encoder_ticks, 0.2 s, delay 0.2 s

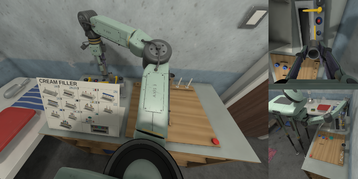R joints 6 112 -85 74 -69 100 -32, 709 318 999, -1 0 -100, 98 22 -1, 34. Torso joints 611. Base. Head 11 47. Camera 234 15 1340, 67 13 -73, 19 -98 0
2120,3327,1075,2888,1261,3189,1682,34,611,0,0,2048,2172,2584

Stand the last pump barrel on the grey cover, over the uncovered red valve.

1952,3302,1024,2718,1220,3189,1645,24,611,0,0,2048,2172,2584
